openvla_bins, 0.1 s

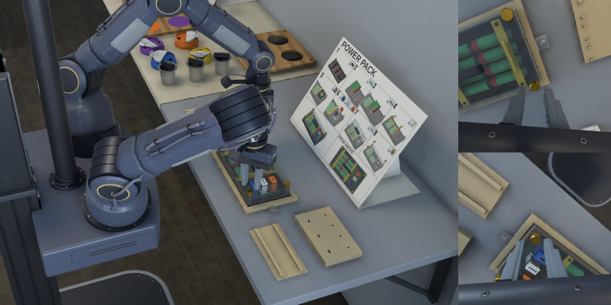R 56 75 1637, -2 78 62, -90 -28 33, 24. L 75 -78 1828, -2 78 62, 7 -62 78, 24. Base. Camera 1169, 2 -78 -63

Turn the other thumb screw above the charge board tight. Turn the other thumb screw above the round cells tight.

128 133 132 128 128 128 56 128 132 132 128 128 128 56 128 128 128
